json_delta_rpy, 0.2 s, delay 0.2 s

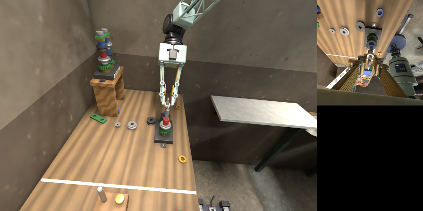R 739 165 187, -55 30 -78, -48 -88 0, 27. Base. Camera 301 462 566, 68 -39 -62, -44 -89 8

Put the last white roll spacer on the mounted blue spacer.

{"arm": {"position": {"x": 0.0, "y": 0.2, "z": -10.4}, "rotation": {"roll": 0.2, "pitch": 0.1, "yaw": 0.1}, "grip": 0.23}}
